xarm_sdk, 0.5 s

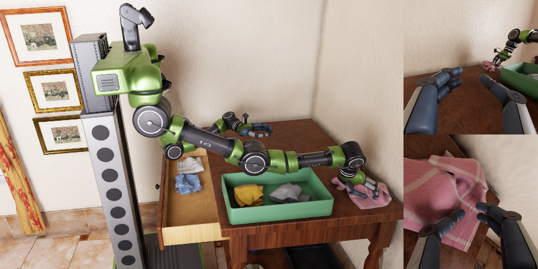R 865 -325 786, 68 -13 -73, 50 -65 58, 20, tips 0 -19 145, 12 17 147, -12 18 147. L 612 104 891, 82 -57 2, -57 -82 -8, 30, tips 0 24 146, 12 -23 147, -12 -23 147. Base. Camera 115 -1173 1542, 12 89 -43, 99 -16 -5
right.set_servo_cartesian([865.5, -325.0, 786.2, 141.4, -21.8, 54.1])
right.set_gripper_position(133)
right.move_thumb(0.0, -19.1, 145.4)
right.move_index(11.5, 17.4, 146.7)
right.move_middle(-11.5, 18.1, 146.9)
left.set_servo_cartesian([611.7, 104.4, 891.1, -76.0, -85.2, -138.7])
left.set_gripper_position(199)
left.move_thumb(0.0, 23.9, 145.7)
left.move_index(11.5, -22.6, 147.0)
left.move_middle(-11.5, -22.9, 146.7)
base.move(0.0, 0.0, 0.0)

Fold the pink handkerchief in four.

right.set_servo_cartesian([862.8, -349.8, 785.5, 137.7, -19.0, 60.8])
right.set_gripper_position(150)
right.move_thumb(0.0, -21.6, 146.2)
right.move_index(11.5, 17.8, 146.8)
right.move_middle(-11.5, 17.9, 147.0)
left.set_servo_cartesian([612.0, 104.2, 891.0, -76.2, -85.2, -138.4])
left.move_thumb(0.0, 24.0, 145.7)
left.move_index(11.5, -22.7, 147.0)
left.move_middle(-11.5, -23.0, 146.6)
